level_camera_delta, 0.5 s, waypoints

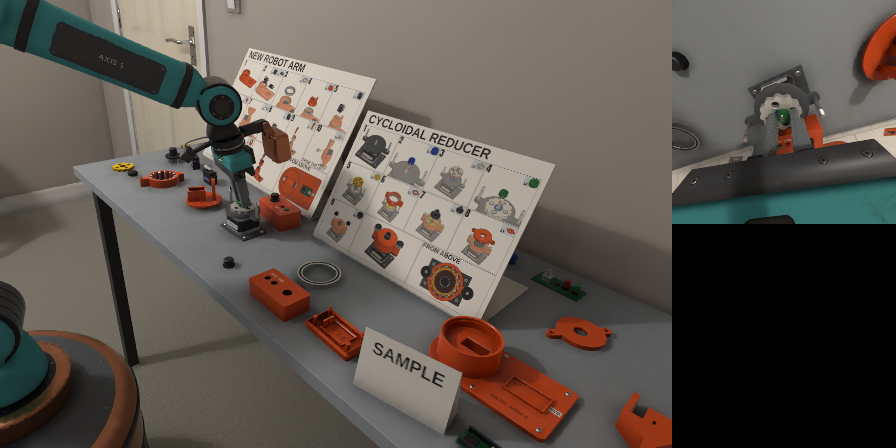R -182 435 952, 17 98 11, -54 0 84, 18. Camera 508, 2 45 89, 100 -5 0

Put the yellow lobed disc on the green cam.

R490472509506492492509
